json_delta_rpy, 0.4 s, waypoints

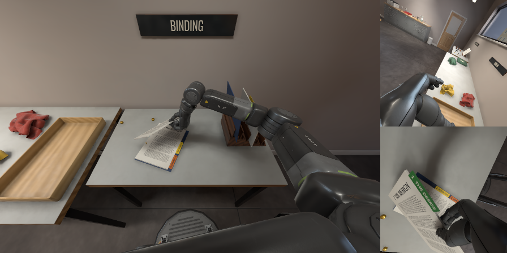R 520 1 1005, 39 77 -51, -36 -38 -85, 0, tips 17 40 124, 23 55 125, 6 52 124, -10 40 63, -20 38 55. L 236 468 1392, 84 27 -48, 34 -94 6, 96, tips 15 12 123, 21 -106 124, 4 -106 125, -13 -107 122, -28 -104 102. Base. Head -10 48. Camera 69 -12 1464, 66 -12 -74, -17 -98 0

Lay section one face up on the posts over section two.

{"right": {"position": {"x": 1.2, "y": 15.6, "z": -72.0}, "rotation": {"roll": 3.3, "pitch": -6.9, "yaw": 18.2}, "thumb": {"thumb_x": 4.3, "thumb_y": 39.7, "thumb_z": -23.5}, "index": {"index_x": -3.6, "index_y": -20.1, "index_z": -9.3}, "middle": {"middle_x": -2.1, "middle_y": -17.6, "middle_z": -11.2}, "ring": {"ring_x": -0.1, "ring_y": 0.1, "ring_z": 0.1}, "little": {"little_x": 0.6, "little_y": 0.1, "little_z": -0.3}}, "left": {"position": {"x": 0.0, "y": 0.0, "z": 0.1}, "rotation": {"roll": 0.1, "pitch": 0.0, "yaw": 0.0}}}
